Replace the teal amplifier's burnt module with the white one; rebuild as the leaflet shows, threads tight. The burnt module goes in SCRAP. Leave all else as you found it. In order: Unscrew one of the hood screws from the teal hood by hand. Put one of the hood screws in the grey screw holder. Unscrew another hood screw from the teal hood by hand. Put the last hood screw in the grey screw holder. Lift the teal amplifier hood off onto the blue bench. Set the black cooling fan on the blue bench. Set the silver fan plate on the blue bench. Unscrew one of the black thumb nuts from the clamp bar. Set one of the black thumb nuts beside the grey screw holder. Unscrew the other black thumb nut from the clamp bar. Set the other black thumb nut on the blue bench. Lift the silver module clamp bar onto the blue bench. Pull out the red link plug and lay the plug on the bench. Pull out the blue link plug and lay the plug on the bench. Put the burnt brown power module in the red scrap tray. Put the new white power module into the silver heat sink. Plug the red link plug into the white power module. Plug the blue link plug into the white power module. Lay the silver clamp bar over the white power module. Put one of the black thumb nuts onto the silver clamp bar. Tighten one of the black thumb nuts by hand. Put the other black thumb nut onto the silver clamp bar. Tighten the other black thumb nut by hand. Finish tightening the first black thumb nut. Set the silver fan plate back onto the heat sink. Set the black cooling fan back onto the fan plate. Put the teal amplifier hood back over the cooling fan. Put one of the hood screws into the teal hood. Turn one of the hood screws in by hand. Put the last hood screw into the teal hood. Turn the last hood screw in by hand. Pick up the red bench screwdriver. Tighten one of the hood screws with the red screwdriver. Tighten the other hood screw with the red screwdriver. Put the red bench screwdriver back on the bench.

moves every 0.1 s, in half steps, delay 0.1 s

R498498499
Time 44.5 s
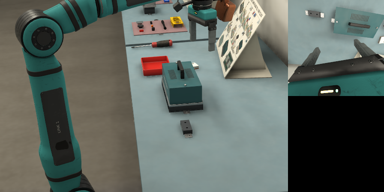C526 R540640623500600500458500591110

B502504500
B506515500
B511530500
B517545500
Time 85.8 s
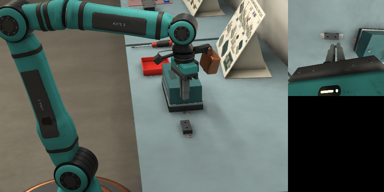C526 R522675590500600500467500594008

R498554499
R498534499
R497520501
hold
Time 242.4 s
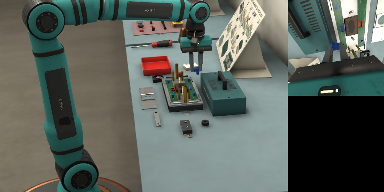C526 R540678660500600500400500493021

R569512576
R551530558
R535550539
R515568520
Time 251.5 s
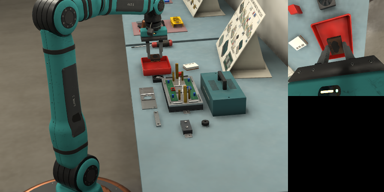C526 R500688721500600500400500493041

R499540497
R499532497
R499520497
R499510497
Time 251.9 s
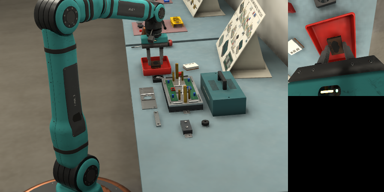C526 R500695721500600500400500493041

R498502499
R498498499500500500514
hold
hold
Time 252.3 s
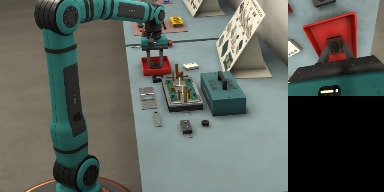C526 R500697721500600500400500493047

hold
R499498497
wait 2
R499476497
R502454496
R515436496
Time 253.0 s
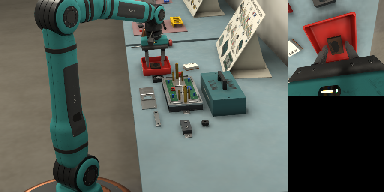C526 R500696721500600500400500493055

R530438496500492500503
R545454496500460500500
R553472495500422500500
R560486494500394500500
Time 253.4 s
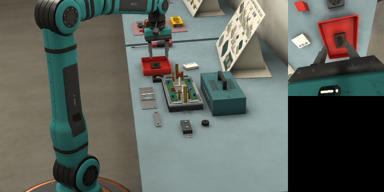C526 R506686720500600500402500481058

R569492493500382500500
R578498493500378500500
R585500491500376500500
R584500493498376499500
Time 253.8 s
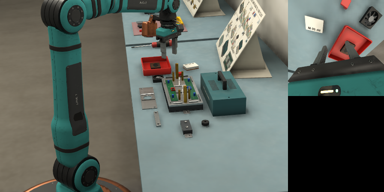C526 R518685720500600501437500422058

R579502493498378499500
R570502494499382497500
R562506494500390500500
R551508494500418500500
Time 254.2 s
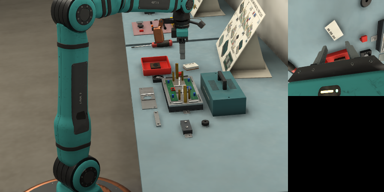C526 R531686719500600500504500400058

R539516495500454500500
R528514495
R517510497
R508504497
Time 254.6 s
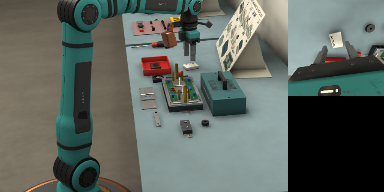C526 R538689718500600500532500405058

hold
hold
R501516498
R503534497
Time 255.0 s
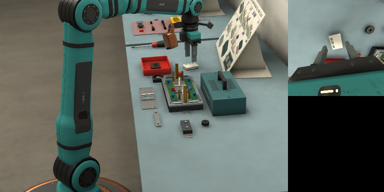C526 R539689718500600500532500405058

R503544497
R502540496
R499526497
R499514497
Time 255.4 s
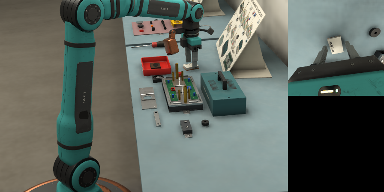C526 R539697718500600500532500405058

R499506497
hold
hold
hold
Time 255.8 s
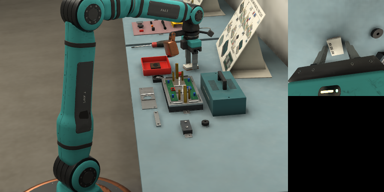C526 R539698718500600500532500405058

R498496499500500500460
R498496499500500500460
R498496499500500500460
R499498497500500500490
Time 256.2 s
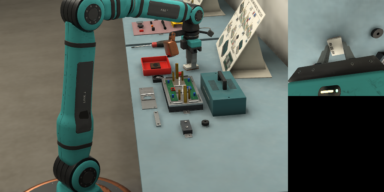C526 R539698718500600500532500405041

R499498497500500500490
R499498497500500500490
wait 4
R500474496
R498452490
R493434475500504500500
R489432456501512498500
